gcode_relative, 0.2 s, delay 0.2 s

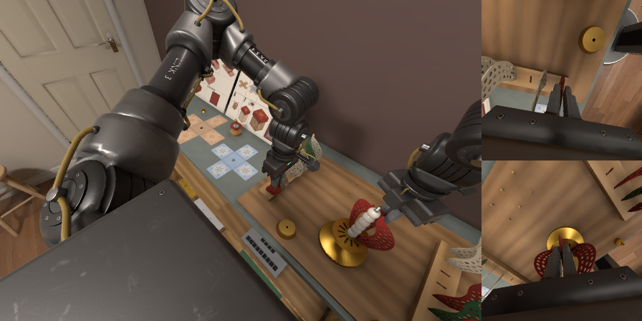R 515 -34 162, 0 0 -100, -53 -84 0, 6. L 439 239 115, 0 0 -100, -100 3 0, 8. Base. Camera 105 58 594, 48 50 -72, 72 -69 0

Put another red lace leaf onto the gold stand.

T1 G91 G1 X1.9 Y-0.7 Z4.5 A0.0 B0.0 C0.0 S16.1
T2 G91 G1 X0.5 Y0.0 Z5.2 A0.0 B0.0 C0.0 S0.1
